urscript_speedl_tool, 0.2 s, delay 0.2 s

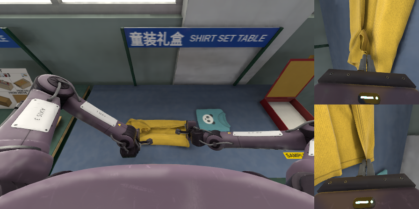R 200 669 298, 0 77 64, 0 -64 77, 2. L -124 658 241, 0 77 64, 0 64 -77, 2. Base. Head 0 54. Camera 695, 0 81 58, 100 0 0

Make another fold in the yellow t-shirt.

speedl(in_tool([0.000, 0.000, 0.000, 0.00, 0.00, 0.00]), a=5) # right
rq_move(222) # right
speedl(in_tool([0.000, 0.000, 0.000, 0.00, 0.00, 0.00]), a=5) # left
rq_move(217) # left
set_base([0.000, 0.000, 0.00])
set_head([0.00, 0.00])
